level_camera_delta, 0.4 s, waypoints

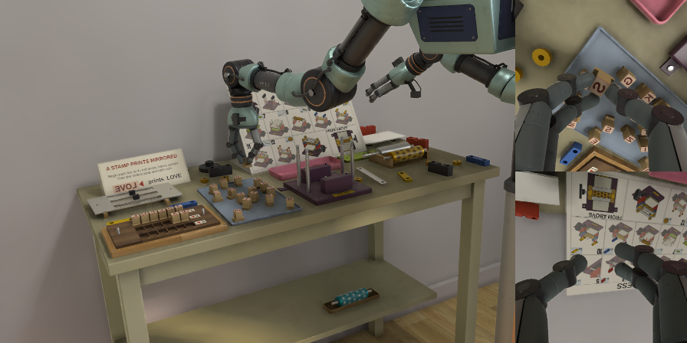R 340 275 1574, -57 58 59, -73 -1 -69, 29, tips 0 -24 146, 12 22 147, -12 22 147. L -61 395 1396, -1 100 0, 86 1 -51, 6, tips 0 12 144, 12 -14 147, -12 -9 145. Base. Camera 479, -2 30 95, 100 7 0

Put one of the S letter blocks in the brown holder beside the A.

R499500499500500500501t500500500i500500500m500500500 L436497400502505501494t500495498i500509497m500501500 B500500500
